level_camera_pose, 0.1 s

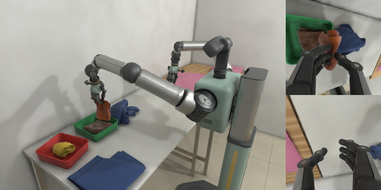R 246 577 1529, -6 100 -6, -64 -8 -77, 32, tips 0 -26 145, 23 23 147, 0 24 146, -23 23 147. L -273 556 1170, 10 94 34, 54 -33 77, 4, tips 0 11 145, 23 -15 146, 0 -11 146, -23 -15 146. Base. Camera 764, 0 41 91, 100 0 0
R562644632494600494436492423032t500500500i500500500m500500500r500500500 L432639542510594534554467577004t500500500i500500500m500500500r500500500 B500500500

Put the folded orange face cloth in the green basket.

R561644632494600494436492423032 L431643542513592536553462576000t500494498m500508497
